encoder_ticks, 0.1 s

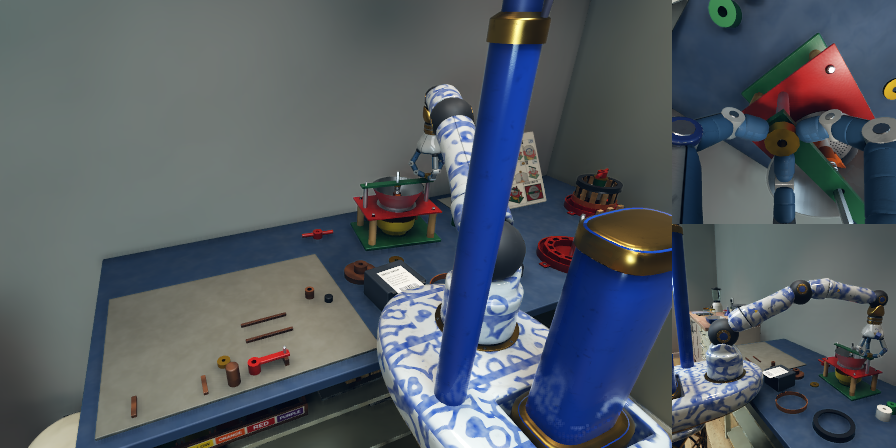R joints 17 56 -21 45 17 81 -135, 625 -259 195, 0 0 -100, -24 97 0, 25, tips 0 -22 133, 17 10 133, -16 10 133. Torso joints 591. Base. Camera -415 500 686, 82 -34 -47, -39 -92 0
2238,2683,1811,2565,2246,2967,508,25,0,-22,133,17,10,133,-16,10,133,591,0,0,2048

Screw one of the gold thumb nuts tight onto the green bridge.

2224,2689,1770,2564,2280,2972,785,7,0,-13,128,7,4,125,-6,4,125,591,0,0,2048
